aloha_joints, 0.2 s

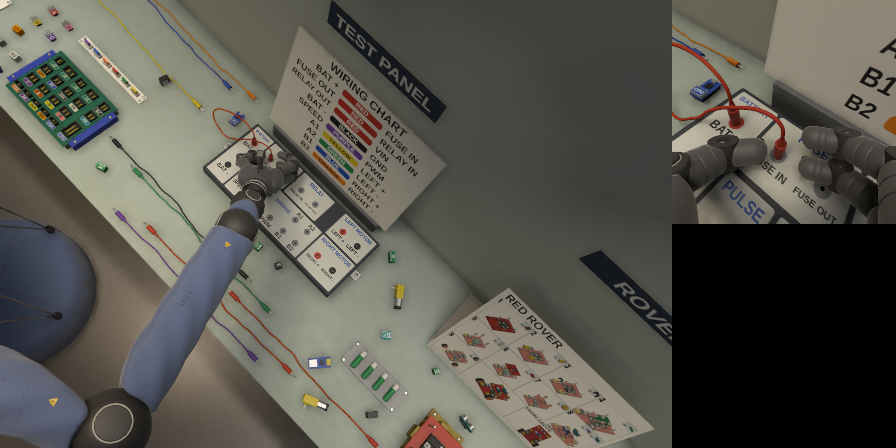R joints 73 58 -95 94 -20 0 161, 929 -279 59, 57 54 -62, 73 -68 7, 29, tips 0 -27 158, 15 25 160, -15 24 160. Torso joints 721. Base. Camera 619 -747 1277, 28 17 -94, 83 -53 15
[1.271, 1.010, -1.652, 1.649, -0.354, -0.008, 2.812, 0.19, 0.000, -0.027, 0.158, 0.015, 0.025, 0.160, -0.015, 0.024, 0.160, 0.721, 0.000, 0.000, 0.000]

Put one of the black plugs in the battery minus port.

[1.274, 1.020, -1.649, 1.659, -0.359, -0.008, 2.813, 0.19, 0.000, -0.027, 0.159, 0.015, 0.024, 0.160, -0.015, 0.024, 0.160, 0.721, 0.000, 0.000, 0.000]
